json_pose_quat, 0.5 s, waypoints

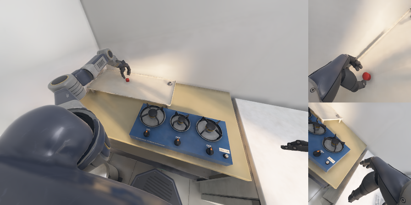R 368 -349 225, 0 0 -100, 94 34 0, 96, tips 15 -12 123, 21 106 124, 4 106 125, -13 107 122, -28 104 102. L 609 560 117, 0 0 -100, -100 -4 0, 37, tips 14 -21 124, 23 -73 125, 7 -73 125, -10 -40 66, -22 -39 59. Base. Head 28 50. Camera 101 37 610, 57 30 -77, 47 -88 0
{"right": {"position": [0.368, -0.349, 0.225], "rotation": [0.001, 0.573, 0.819, -0.002], "gripper": 0.096, "thumb": [0.015, -0.012, 0.123], "index": [0.021, 0.106, 0.124], "middle": [0.004, 0.106, 0.125], "ring": [-0.013, 0.107, 0.122], "little": [-0.028, 0.104, 0.102]}, "left": {"position": [0.609, 0.560, 0.117], "rotation": [0.002, 0.720, -0.694, -0.001], "gripper": 0.037, "thumb": [0.014, -0.021, 0.124], "index": [0.023, -0.073, 0.125], "middle": [0.007, -0.073, 0.125], "ring": [-0.010, -0.040, 0.066], "little": [-0.022, -0.039, 0.059]}, "base": [0.000, 0.000, 0.000], "head": [0.490, 0.873]}

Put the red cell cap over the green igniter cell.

{"right": {"position": [0.368, -0.350, 0.225], "rotation": [0.002, 0.576, 0.818, 0.000]}, "left": {"position": [0.609, 0.559, 0.091], "gripper": 0.032, "thumb": [0.015, -0.026, 0.124], "index": [0.023, -0.070, 0.126], "middle": [0.007, -0.069, 0.125], "little": [-0.021, -0.039, 0.058]}, "base": [0.000, 0.000, 0.001], "head": [0.487, 0.873]}
